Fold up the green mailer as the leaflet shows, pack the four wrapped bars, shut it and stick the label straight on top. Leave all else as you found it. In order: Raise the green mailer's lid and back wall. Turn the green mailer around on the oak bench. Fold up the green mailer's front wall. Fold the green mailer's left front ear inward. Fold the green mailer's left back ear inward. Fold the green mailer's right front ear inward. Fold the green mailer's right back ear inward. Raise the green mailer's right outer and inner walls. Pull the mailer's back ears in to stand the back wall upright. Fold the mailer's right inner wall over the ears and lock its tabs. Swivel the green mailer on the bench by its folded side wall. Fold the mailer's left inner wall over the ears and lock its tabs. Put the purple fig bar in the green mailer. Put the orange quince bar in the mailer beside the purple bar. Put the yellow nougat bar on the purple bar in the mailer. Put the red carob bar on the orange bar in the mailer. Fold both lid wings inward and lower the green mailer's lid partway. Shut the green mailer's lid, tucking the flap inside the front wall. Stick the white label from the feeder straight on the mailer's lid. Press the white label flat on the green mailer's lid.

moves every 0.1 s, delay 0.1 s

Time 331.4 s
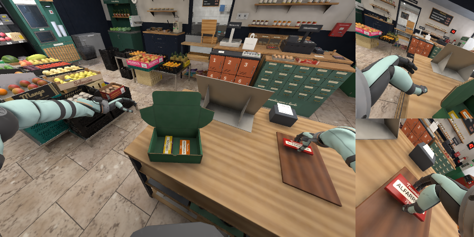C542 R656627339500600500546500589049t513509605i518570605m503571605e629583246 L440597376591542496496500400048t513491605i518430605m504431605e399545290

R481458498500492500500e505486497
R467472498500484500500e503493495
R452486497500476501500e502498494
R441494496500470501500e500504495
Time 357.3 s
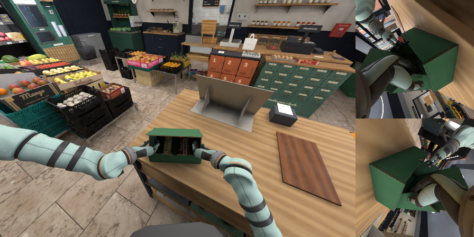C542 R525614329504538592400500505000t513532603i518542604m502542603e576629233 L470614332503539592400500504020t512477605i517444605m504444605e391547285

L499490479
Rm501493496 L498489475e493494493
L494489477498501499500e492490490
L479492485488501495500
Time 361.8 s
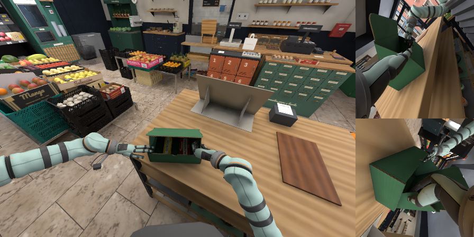C542 R525614329504538592400500505000t513533603i518542604m504543603e576629233 L454632323539592506409539485025t547413563i522379581m503371585e378570266

hold
L500499499
hold
Rt503520491i498487493m500495498 Li500501501
Rt501506498i499496498m500499499 L500501499
Rt500499500i500501500m500501500 L500503499
Rt500499500i500501500m500501500 L500503500
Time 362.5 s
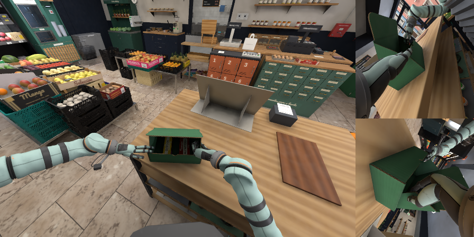C542 R525614329504539592400500505000t513532604i518543604m503543603e576629233 L454633323539592507409539485026t547413563i523379580m503371585e378571266

R500498497500498500500t500499500i500502500m500502500 L500503500
R500494486500490500500t501499500i500503500m500503500 Lm500500501
R503490477499484501500t501495500i500508501m500508501 Lm500500501
R510489478495485504500t500488500i500514501m500514501 Li499503504m500501502
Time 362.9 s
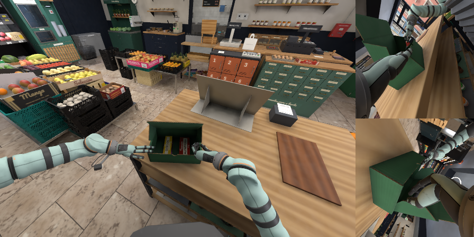C542 R525613325495539592400500495004t513529604i518545604m503546603e581628233 L454633323539592507410540485028t547413563i523377578m504368582e378572266

R518489483489490508500t500484501i500518501m500517502 Lm500504505
R527490491482496512500t499481500i500520500m500516501e538478503 Li499504505m500505506
R532490499478503515500t500481500i500520500m500518501e531480504 Li499505506
R528486508478512514500t500481500i499520500m500520500e519486510 L500502499i499505506m500505505
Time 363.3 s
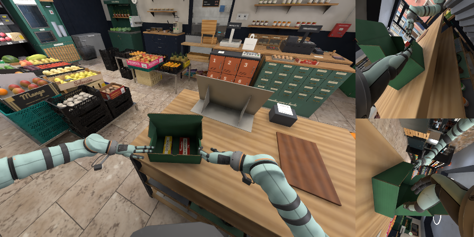C542 R532610319480551583402487484035t513515605i518563605m503562605e600620235 L454633324540592507410540485027t547413563i523377579m504369583e378572266

R520482514479518512500t500487500e508493519 Li499505506
R515479518480520511500e503494527 L500502499500500501500m500504505
R514479519481521510500e503492531 Li499506506m500504505
R513478519481521510500e505487534
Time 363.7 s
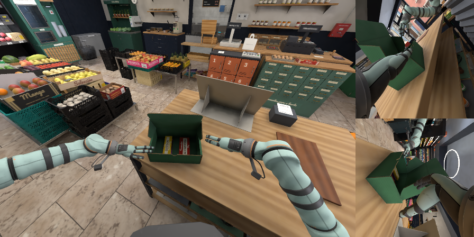C542 R543603325486575565408466520073t513496604i517582605m503582605e606615242 L454633323540591507410541485026t547413563i522378580m504370585e378572266

R512478518480521510500m500501500e506483536 Li499506506m500504505
R508478516480522510500 Li500505506
R503478514481522510500
R496478510482522511500 Li500505506m500503504
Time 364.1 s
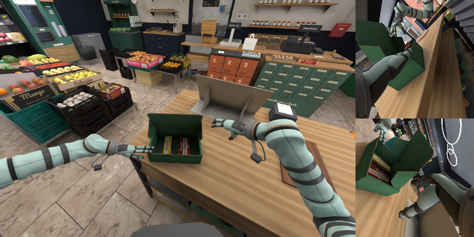C542 R547594333492590543426466558074t513496604i517583605m503583605e608608258 L454633323540591507410541485026t547413563i522379581m503370585e378572266

R490478507483522512500
R485479504483522512500
R481479501483523512500e494470537 Lm501505505
R478479500483523512500e492467536 Lm501505506
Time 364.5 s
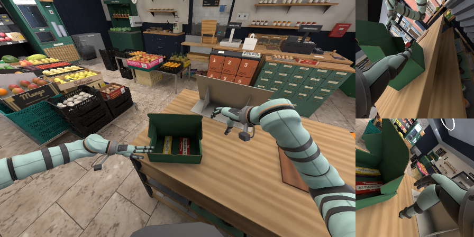C542 R543587335487596523452473583074t513496604i517583605m503583605e609596274 L454633323540591507410541485026t547413563i522379581m503369584e378572265

R477479500483522512500e491463534 Lm501505505
R477481499483522512500e490462531
R475484499484521512500e488464527 Lm500506505
R467486500487516509500e478470528
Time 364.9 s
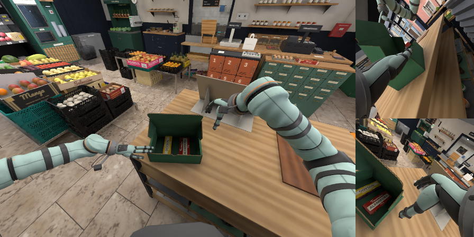C542 R532578334473596502491495599074t513496604i517583605m503583605e605580289 L454633323540591507410541485025t547413563i523379581m504371586e378572265

R457490500492510506500 Li499505506
R448497500497505503500 Lm500503503
R442503501e452496525 L499503499i500505505m500502503
R440506501500500501500e447503521 Li500506507
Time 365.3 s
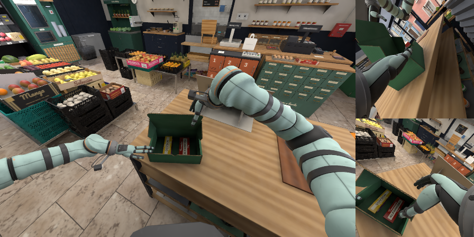C542 R515575334467594496505506600074t513496604i517583605m503583605e593569301 L454633323540591507410541485025t547413563i522378580m504373587e378572265

R442507501e449504515 Li500506506
R450509501e455506509 Lm500504505
R460511500 Lm500504504
R478507499 Li499507507
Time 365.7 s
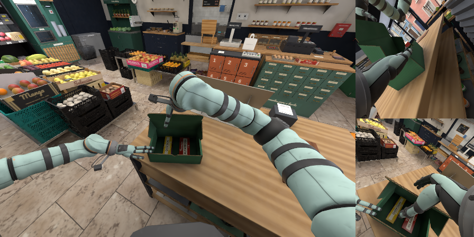C542 R488580335467594496505506600074t513496604i517583605m503583605e571569308 L454633323540591507410541485026t547413563i523379580m504371585e378572265

hold
Lm500505505
Lm500505505
Li500507507m500505505
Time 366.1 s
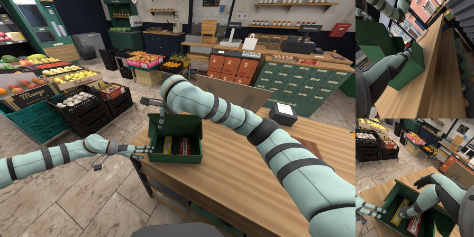C542 R484581335466594496505506600074t513496604i517583605m503583605e566570309 L454633323540591507410541485024t547413563i522380581m504372586e378572265

Lm500505505
R500500500
R500500501 Lm500504505
Li500506506
hold
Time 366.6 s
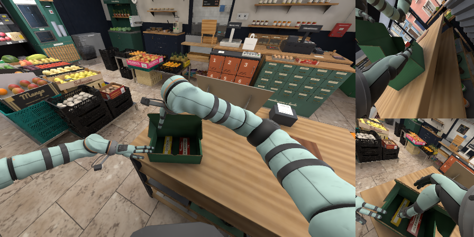C542 R484581336466594496505506600074t513496604i517583605m503583605e566570309 L454633323540591507410541485024t547413563i522380582m504373587e378572265

Lm500503504
hold
R504487499
R511469498
R513464505499500500500
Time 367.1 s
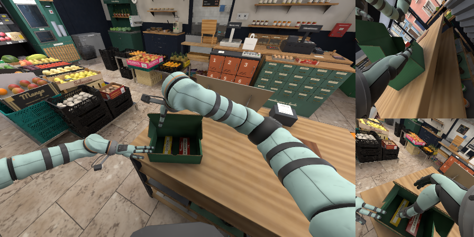C542 R486577335466594496505506600074t513496604i517583605m503583605e566569309 L454633323540591507410541485025t547413563i523380582m504370585e378572265

R509470516498500500500e500484502
R503482527496500500500e491495502 Lm501504505
R497494536495501500500 Li499505506
R493508529497501500500 Lm501505505
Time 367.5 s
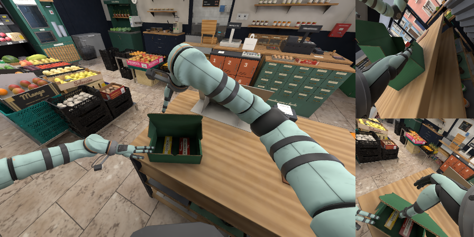C542 R489567342466594493505509599074t513496604i517583605m503583605e566561310 L454633323540591507410541485025t547413563i522380582m503370585e378572265

R490518511499500501500 Lm500506507
R492521493 Lm500506506
R496517482 Lm500505505
R498514476501500500500 Lm500505505
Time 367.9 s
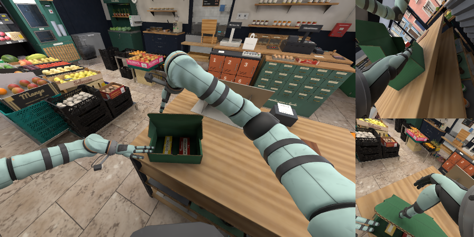C542 R485574347466593490505513599074t513496604i517583605m503583605e563565310 L454633323541591507410541485025t547413563i522379581m504371585e378572265

R499514475502500500500e505513496
R499516476502500500500e504515496
R499518476502500500500e504514496 Li500507507m500503503
R499520477502500499500e504514496
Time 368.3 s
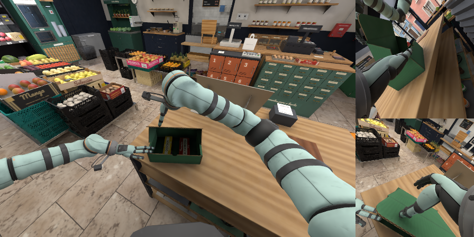C542 R484582337465593493505510599073t513497605i517583605m503583605e565570309 L454633323540591507410541485025t547413563i522379581m504372586e378572265

R499521479502500499500t500499500
R499519483502500500500t500498500 Lm500503504
R500514489 Lm500503503
R500512494502500500500
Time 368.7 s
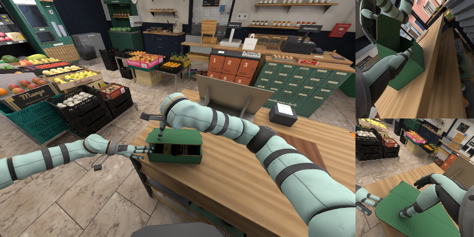C542 R484589330466594496506506600073t513497605i517583605m503583605e567576307 L454633323540591507410541485025t547413563i523380581m504372586e378572265

R500512496
R500512498502500499500t499499500 Lm499502502
R500513500 Li499506507m498501502
R500513500t498500499
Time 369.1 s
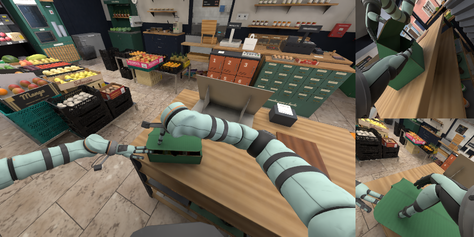C542 R484595328466594498506504600075t514495605i517583605m503583605e567580306 L454633323540591507410541486024t547413563i523380581m505373587e378572265

R500512501t497500499
R500509501t497500499
Lm498502503
Rt497501500
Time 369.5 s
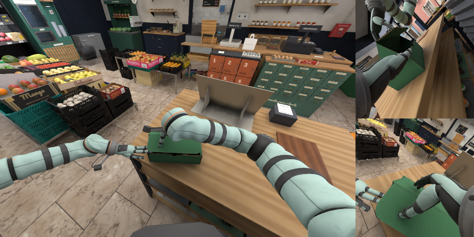C542 R484599329466594498506504600075t514495604i517583605m503583605e568583304 L454633323540591507410541485025t547413563i522379581m504371586e378572266

R500501500t496501500 Lm498501502
Rt496503500m500499500 Lm498503503
R500502500504499500500t498509501i500494500m500494500 Li500507507
R500504499510499500500t499514501i500489500m500488500 Li500507507
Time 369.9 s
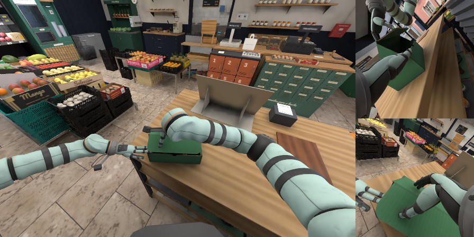C542 R484599329466594498506504600075t514495604i517583605m503583605e568583304 L454633323541591507410541486026t547413563i522379581m504370584e378572266

R501506499514500499500t499515501i500489500m500488500 Lm498503503
R501506501515500499500t499514500i500490500m500496500 Li500505505m498504504
R500506502515500499500t499508501i500500501m500498500 Li501505505m499503503
R500506502514500499500 Li501505504m499504504
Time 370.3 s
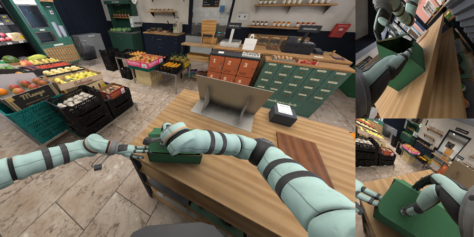C542 R484601329467593517505483599058t514502604i517570606m504575605e569587303 L454633324541591507410541486025t547413563i522381583m503370585e378572266

R500505503513500499500t499505501i500502500 Li501504504m499503502
R501505504513500499500 Lm499505504
R501504504512500499500i500500499 Li501504504m499504502
R500503504511500499500i500501500 Li501504504m499505503
